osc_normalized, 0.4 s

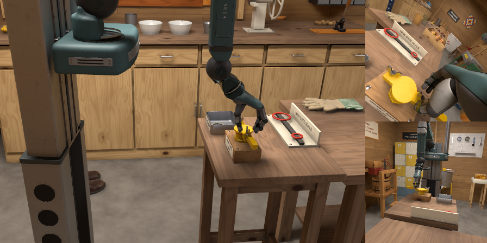R 508 73 115, 0 0 -100, 99 13 0, 34, tips 15 22 124, 21 71 126, 4 71 126. Base. Camera 309 -1074 667, -1 91 -42, 100 2 3

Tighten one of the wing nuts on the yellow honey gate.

[-0.010, -0.018, 0.122, 0.009, -0.052, 0.002, 0.30, 0.000, 0.000, 0.000, 0.000, 0.000, 0.000, 0.000, 0.000, 0.000, 0.000, 0.000, 0.000]
